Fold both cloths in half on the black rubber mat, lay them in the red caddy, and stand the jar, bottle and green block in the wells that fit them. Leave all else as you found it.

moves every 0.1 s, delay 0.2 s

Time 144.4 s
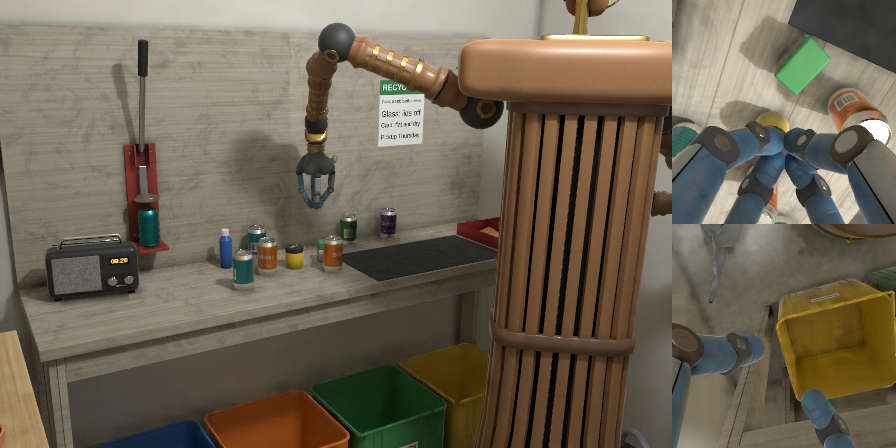C515 R704684815500600500412500548050t500465679i646500658m500535679r354500657e789614754 L480630806500600499599501515012t500517679i516500678m500485678r484500679e499496725

L486508487501502500500t500518500i520500501m500481500r480500501
L486508487t500518500i520500500m500481500r480500500
L486508486500501501500t500515500i516500500m500484500r484500500
L486507487500501501500e498507496
L487509488500501500500e497509497
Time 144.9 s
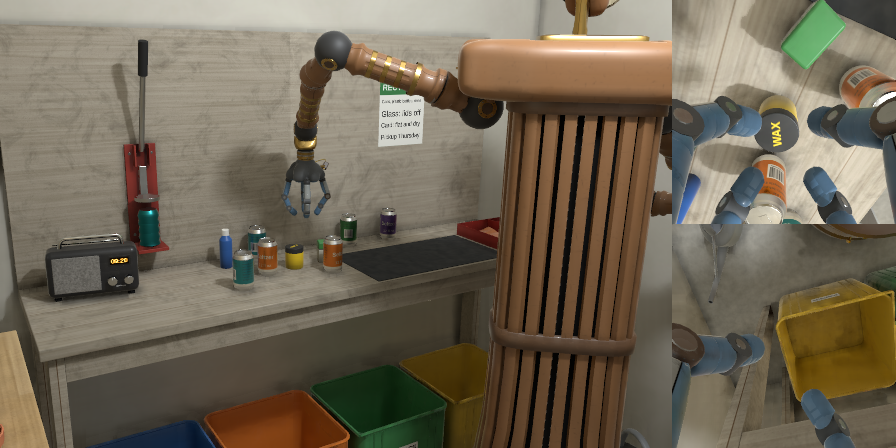C515 R704684815500600500412500548050t500465679i646500658m500535679r354500657e789614754 L472636799500600500599500513068t500544679i543500679m500457679r457500679e497501720

L488511488500501500500e496513496
L490514489e496514497
L492516491501501500500e496514499
L495518494
L497519496
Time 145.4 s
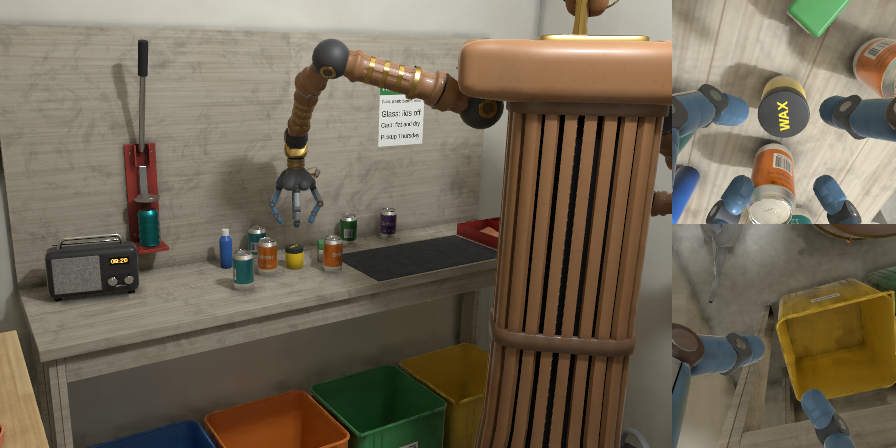C515 R704684815500600500412500548050t500465679i646500658m500535679r354500657e789614754 L465643793500600500599500511082t500551679i550500679m500449679r450500679e496507717

L500520498
L500519499500500501500
L501519499
L501517498
L501510498
